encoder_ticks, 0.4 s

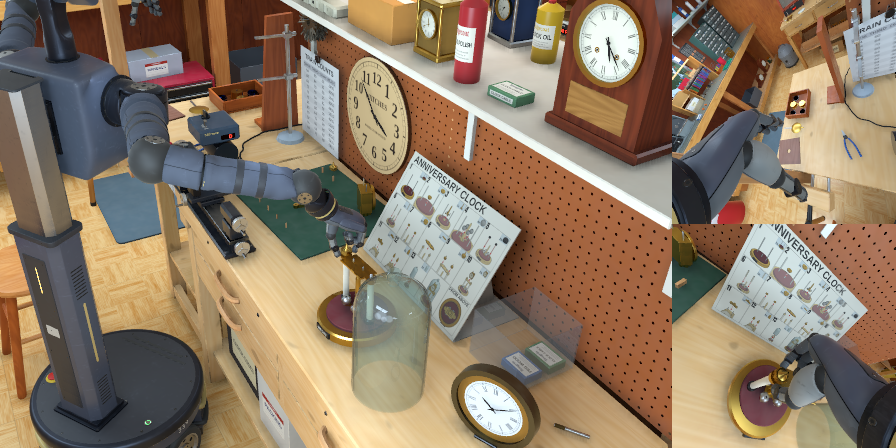R joints 83 139 -100 87 110 -41 -23, 84 -764 177, 0 0 -100, 78 -63 0, 15, tips 15 25 124, 15 67 125, 7 43 69, -10 41 61, -22 40 55. L joints 108 43 -71 102 78 -99 56, 540 176 456, 0 0 -100, -100 0 0, 96, tips 15 12 123, 21 -106 124, 4 -106 125, -13 -107 122, -28 -104 102. Torso joints 719. Base. Camera -1114 -1381 1111, 74 40 -54, 48 -88 0
2994,3635,912,3034,3298,1582,1790,15,15,25,124,15,67,125,7,43,69,-10,41,61,-22,40,55,3277,2533,1242,3207,2931,927,2685,96,15,12,123,21,-106,124,4,-106,125,-13,-107,122,-28,-104,102,719,0,0,2048

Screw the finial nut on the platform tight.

3160,3522,943,2759,3434,1193,1190,16,15,26,124,15,68,125,7,42,73,-10,40,66,-21,39,58,3277,2532,1241,3207,2931,927,2685,96,15,12,123,21,-106,124,4,-106,125,-13,-107,122,-28,-104,102,719,0,0,2048
